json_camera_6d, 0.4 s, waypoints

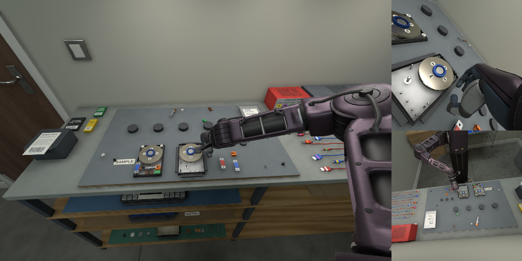R 39 79 614, 0 73 68, -31 -65 70, 9, tips 14 23 90, 15 54 91, 6 37 62, -8 34 55, -18 33 50. Base. Camera 1370, 0 -73 -68
{"arm": {"position": [0.039, 0.079, 0.614], "rotation": [-0.952, 0.205, -0.228, -0.306, -0.647, 0.699], "gripper": 0.009, "thumb": [0.014, 0.023, 0.090], "index": [0.015, 0.054, 0.091], "middle": [0.006, 0.037, 0.062], "ring": [-0.008, 0.034, 0.055], "little": [-0.018, 0.033, 0.050]}, "base": [0.000, 0.000, 0.000]}

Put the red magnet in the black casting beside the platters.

{"arm": {"position": [0.065, 0.085, 0.608], "rotation": [-0.672, 0.496, -0.550, -0.740, -0.455, 0.494], "gripper": 0.009, "thumb": [0.014, 0.024, 0.090], "index": [0.014, 0.055, 0.092], "middle": [0.006, 0.037, 0.062], "ring": [-0.008, 0.034, 0.056], "little": [-0.018, 0.033, 0.049]}, "base": [0.000, 0.000, 0.000]}
